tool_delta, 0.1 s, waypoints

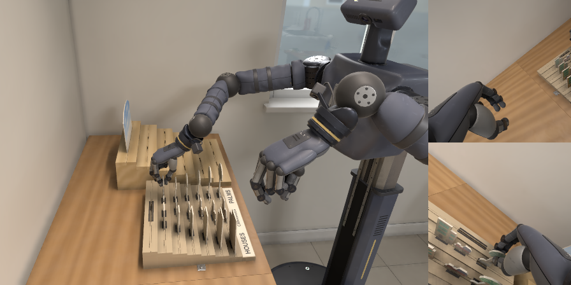R -132 597 896, -7 100 -1, -99 -7 -15, 0, tips 15 39 124, 24 52 125, 6 53 124, -10 43 56, -22 42 50. L 132 347 495, 0 100 0, 99 0 15, 19, tips 15 -30 124, 24 -64 125, 7 -64 125, -10 -40 66, -21 -39 60. Base. Camera 1549, 2 45 89, 100 -6 0

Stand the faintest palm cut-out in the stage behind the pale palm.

R501500505499499507501t502516493i498491496m500494497r500500500l500500500 L500500500t500500500i500501500m500500500l499500500 B500500500
